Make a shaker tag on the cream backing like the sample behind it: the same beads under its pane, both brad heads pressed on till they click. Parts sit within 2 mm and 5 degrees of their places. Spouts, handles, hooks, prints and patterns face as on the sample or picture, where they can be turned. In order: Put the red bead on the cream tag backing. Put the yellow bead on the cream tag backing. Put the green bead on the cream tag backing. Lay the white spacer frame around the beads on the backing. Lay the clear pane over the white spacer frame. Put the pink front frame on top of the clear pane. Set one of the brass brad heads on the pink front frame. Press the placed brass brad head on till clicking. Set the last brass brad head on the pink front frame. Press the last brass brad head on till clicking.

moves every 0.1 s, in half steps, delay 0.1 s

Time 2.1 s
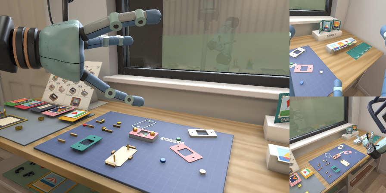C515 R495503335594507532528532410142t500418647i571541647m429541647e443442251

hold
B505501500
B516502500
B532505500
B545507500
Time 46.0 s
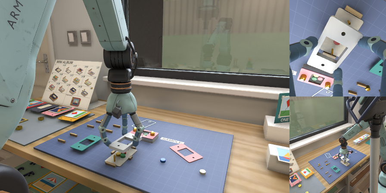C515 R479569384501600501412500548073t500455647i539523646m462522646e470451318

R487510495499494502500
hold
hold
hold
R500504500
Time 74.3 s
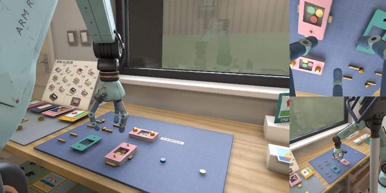C515 R469561402500600501427499569075t500454647i540523646m460523646e467456329

R480502578502536501500
R480506578503536499500
R480508578503536499500
R480512578502536501500
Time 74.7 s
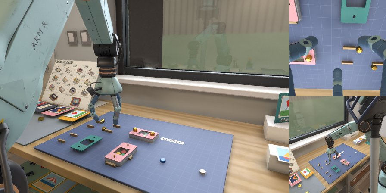C515 R465561419500600501449499586075t500454647i540523646m460523646e465465342

R481514577500536500500
R480516574500536500500
R480520572502534501500
R483520567503530499500
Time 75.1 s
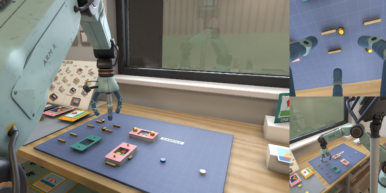C515 R460564436500600500474499597075t500454647i540523646m460523646e462478355

R486520555503526499500
R489520541502518501500
R494518526502512501500
R496512514
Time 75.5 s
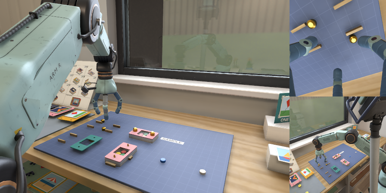C515 R457569446500600501491499600075t500454647i540523646m460523646e460488362

hold
R500502500500500500500
R500500500
hold
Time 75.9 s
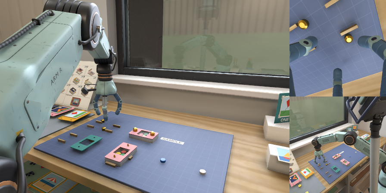C515 R457570448500600501493499600075t500454647i540523646m460523646e459489363

hold
R501506498
R501514498
R501522498
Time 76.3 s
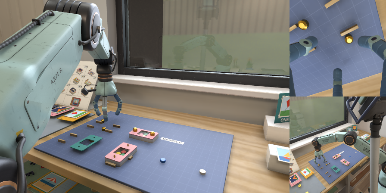C515 R457571447500600501493499600075t500454647i540523646m460523646e459490363

R500528500
R500526500
R501518498
R503510497
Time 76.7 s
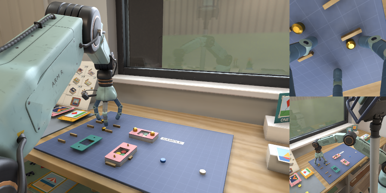C515 R457576447500600501493499600075t500454647i540523646m460523646e460491363

R508502497
R514500493
R517500490
R515500491
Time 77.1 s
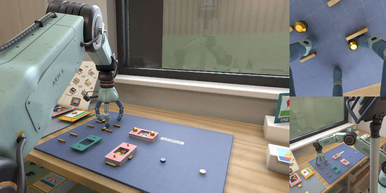C515 R460577446500600501493499600076t500454647i540523646m460523646e461490363

R509498493
hold
R503500499
hold
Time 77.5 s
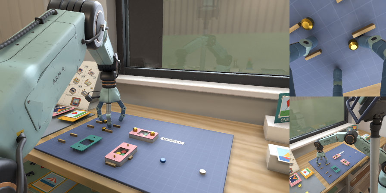C515 R461577445500600501493499600076t500454647i540523646m460523646e462489362

hold
hold
R495496502
R491490505
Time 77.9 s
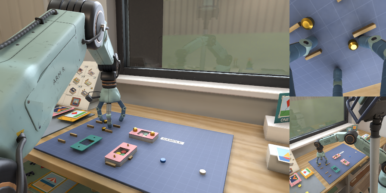C515 R461576445500600501493499600076t500454647i540523646m460523646e462489362

R491482505
R494480504
R497486503
hold
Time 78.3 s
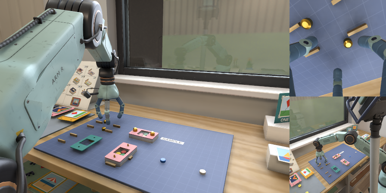C515 R459573446500600501493499600076t500454647i540523646m460523646e461488362

hold
hold
R498490499500502500500t500508494i490494489m510494489
R495482502500504500500t500512489
R490484504500512500500t500513487i489494488m511494488
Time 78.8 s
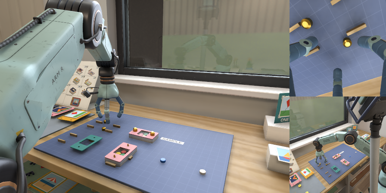C515 R459571446500600501494499600062t500459643i534519641m467519641e460488362

R486494507500518500500t500510491i490495494m509495494
R484504508500520500500t500506496i490495497m509495497
R482514507500522500500t500504499i495497499m505497499
R487518505500516500500t500503500i495497500m505497500
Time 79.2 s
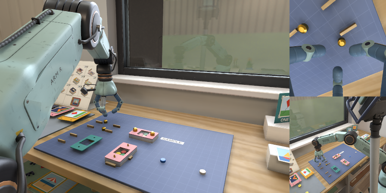C515 R456571447500600501508499600037t500472633i522513633m478513633e459490363

R492516503502508501500t500505500
R497510501t500500499i496498499m505497499
Rt500504497i491495495m510495495
Rt500501500i498499499m502499499
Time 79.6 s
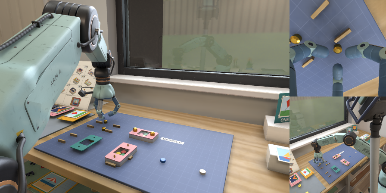C515 R454574448499600502513498599028t500475632i518510632m483510632e458491363

Rt500506498i495497497m505497497
R500502500t500502502i505503503m495503503
R500506500498502499500
R500510500
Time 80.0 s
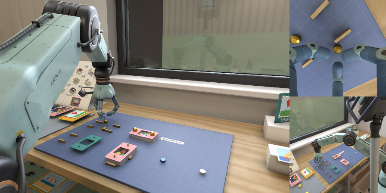C515 R454574448499600502514498599021t500479632i515509631m485509631e458491364

R500516500
R500522500
R501524498
R500524500
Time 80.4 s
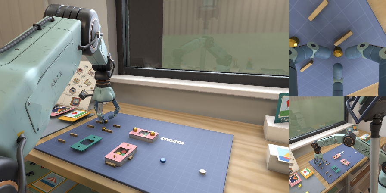C515 R454578448500600501514499599026t500479633i519511633m482511633e458493364

R500518500
R500512500
R500506500
hold
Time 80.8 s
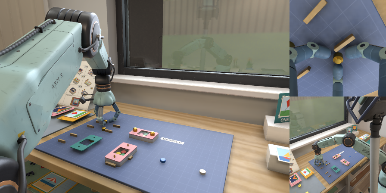C515 R455581448500600501514499599027t500479633i519511633m482511633e458494365

hold
Rt500506500i496497500m504497500
hold
R500506500i496498500m504497500
Rt500504500i495498500m504498500
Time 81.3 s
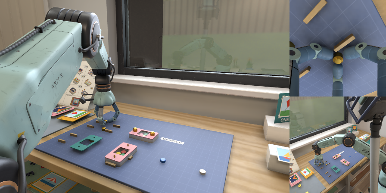C515 R455581448500600502514499599018t500484632i516509632m485509632e458494365

Ri496498500m504498500
Rt500504500i496498500m504498500
Rt500499500i499500500m501500500
Rt500501498i497498497m503498497
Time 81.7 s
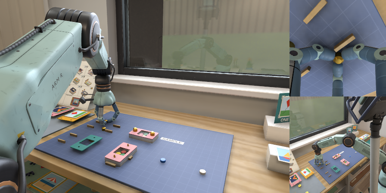C515 R455581448500600502514499599013t500486633i514508633m487508633e458494365

R500500500i496498497
R501490498t500502499i496498498m504498498
R505474489
R512462477
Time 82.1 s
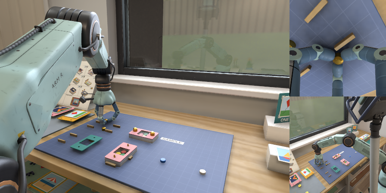C515 R455579447500600501514499599012t500486632i513507632m488507632e459491364

R522460459m503499499
R530464439
R538468425500502500500
R545476415
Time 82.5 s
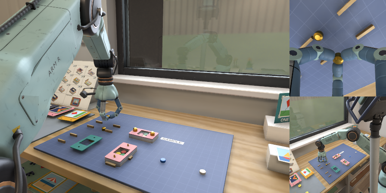C515 R462571435500600502515498599012t500486632i513507632m488507632e463477354

R545486408
R546492407497502501500
R546496407
R547500409498502499500
